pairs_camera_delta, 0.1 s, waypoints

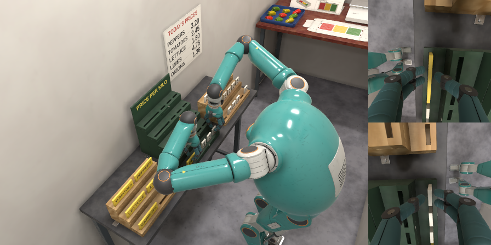R 155 20 1591, 6 70 71, 85 34 -41, 16, tips 0 -17 145, 12 16 146, -12 16 146. L 35 154 1455, 7 72 70, -84 -33 43, 17, tips 0 18 146, 12 -16 147, -12 -16 147. Base. Camera 1191, -7 -73 -68

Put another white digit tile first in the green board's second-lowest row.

R: position x=+8 y=-24 z=-9 grip=+1 thumb thumb_x=+0 thumb_y=-1 thumb_z=+0 index index_x=+0 index_y=+1 index_z=+0 middle middle_x=+0 middle_y=+0 middle_z=+0 | L: position x=-11 y=-10 z=-23 rotation rx=+0.4 ry=+0.2 rz=-0.4 grip=+2 thumb thumb_x=+0 thumb_y=+0 thumb_z=+0 index index_x=+0 index_y=-1 index_z=+0 middle middle_x=+0 middle_y=-1 middle_z=+0 | base forward=-1 left=+0 turn_left=+0.0
